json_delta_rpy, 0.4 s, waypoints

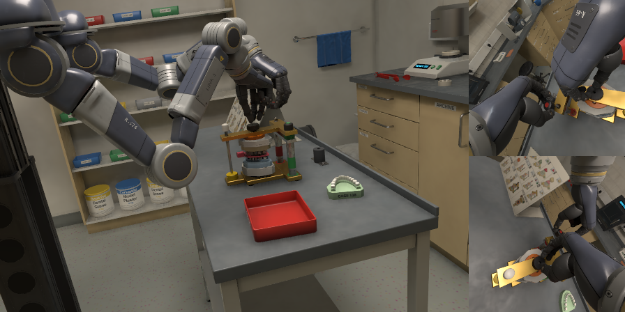R 506 7 174, -1 0 -100, 72 70 0, 10, tips 15 36 123, 24 60 125, 7 62 124, -10 40 61, -21 39 55. L 583 71 188, 0 0 -100, -72 70 0, 14, tips 15 -32 124, 25 -60 126, 7 -62 126, -10 -43 56, -22 -41 51. Base. Camera 285 -940 393, 16 94 -31, 97 -21 -13

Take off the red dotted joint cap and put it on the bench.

{"right": {"position": {"x": 35.5, "y": -27.2, "z": 17.1}, "rotation": {"roll": 0.2, "pitch": -0.3, "yaw": 12.8}, "grip": 0.39, "thumb": {"thumb_x": -0.3, "thumb_y": -16.1, "thumb_z": 1.7}, "index": {"index_x": 0.5, "index_y": 12.6, "index_z": 0.4}, "middle": {"middle_x": -0.8, "middle_y": 10.8, "middle_z": 1.2}, "ring": {"ring_x": 0.0, "ring_y": 0.4, "ring_z": 4.1}, "little": {"little_x": 0.2, "little_y": 0.2, "little_z": 3.3}}, "left": {"position": {"x": -2.5, "y": 36.0, "z": -14.7}, "rotation": {"roll": -0.3, "pitch": -0.1, "yaw": 14.9}, "grip": 0.00, "thumb": {"thumb_x": 4.0, "thumb_y": -24.0, "thumb_z": -9.0}, "index": {"index_x": -2.8, "index_y": 13.7, "index_z": -5.2}, "middle": {"middle_x": -1.2, "middle_y": 14.1, "middle_z": -6.1}, "ring": {"ring_x": 0.2, "ring_y": 0.5, "ring_z": 0.3}, "little": {"little_x": 0.6, "little_y": 0.8, "little_z": 0.1}}, "base": {"forward": -0.1, "left": -0.1, "turn_left": 0.0}}
